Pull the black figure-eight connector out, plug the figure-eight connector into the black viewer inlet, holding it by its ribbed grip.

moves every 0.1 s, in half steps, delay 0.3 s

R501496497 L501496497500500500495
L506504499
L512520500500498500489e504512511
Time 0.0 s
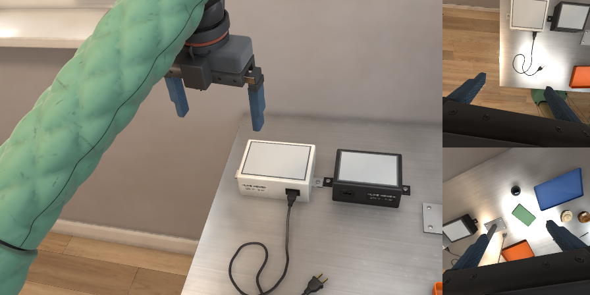C544 R628620380500600500591500459110e700583276 L489605371500600500591500459110e418598278

L520542507502496499500e506524519
R501498497 L527562512502494499488e507528521
L535574515502494499500e509520520
L538574515502492499489
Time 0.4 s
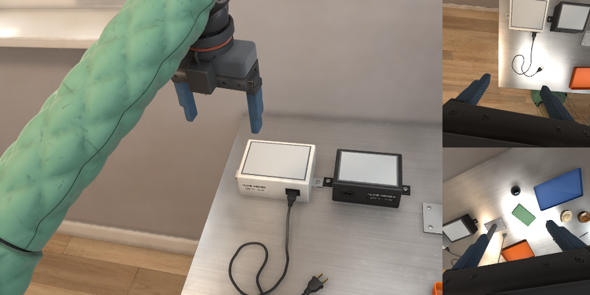C544 R628620380500600500591500459110e699583276 L491609372500600500592500460094e419601280

L539576517502492499500
L539580517503492501488
L540586519502492499500
L539592517504492498489e517492523
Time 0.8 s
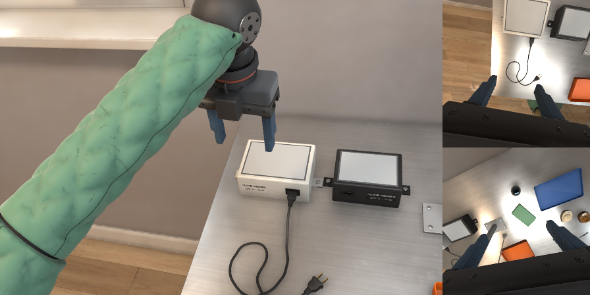C544 R628620380500600500591500459110e699583276 L499626377500600501594500465071e420604283

L539602517504494498500e518494524
L535602515502494499496e519494526
L529594511502494499500e520500528
L520568507e515510524
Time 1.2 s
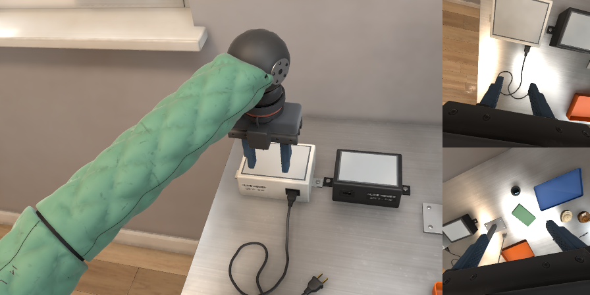C544 R628620380500600500591500459110e699583276 L506644380500600502595500470048e422604285

L511540503502498499500e513510520
L504512500e509502513
hold
hold
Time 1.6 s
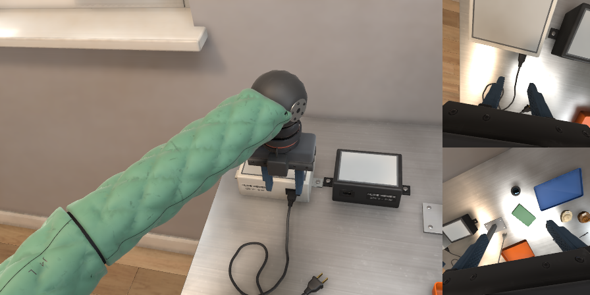C544 R628620380500600500591500459110e699583276 L512663383500600503596500473044e424606289

L501496497
hold
L501496497
L500494496
L502492495
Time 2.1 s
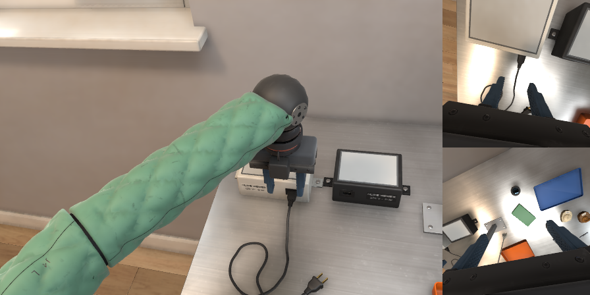C544 R628620380500600500591500459110e699583276 L512663383501600503596500474044e424607290

hold
hold
hold
L504512507
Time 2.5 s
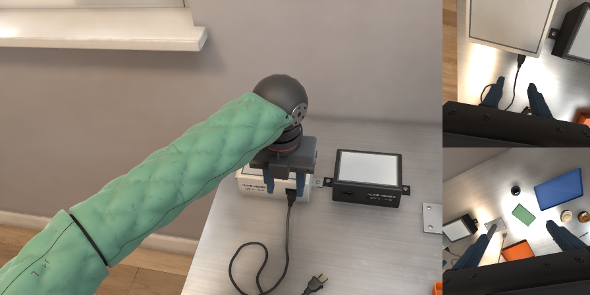C544 R628620380500600500591500459110e699583276 L512663383501600503596500474044e424607289

L508528518500500500497e520506528
L512540525e524516535
L512550530e527516537
L513550527502502499497e525510532
L511546519502502499493
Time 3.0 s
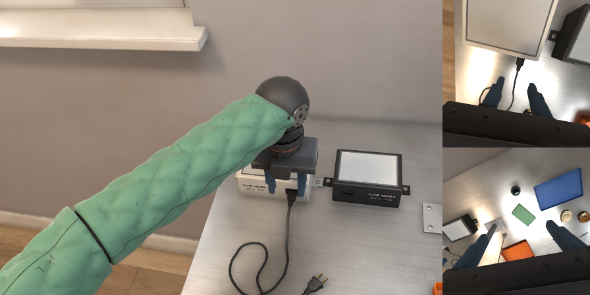C544 R628620380500600500591500459110e699583276 L513667386501600503596500474044e426608293

L505534509
L501528502
hold
L501502497
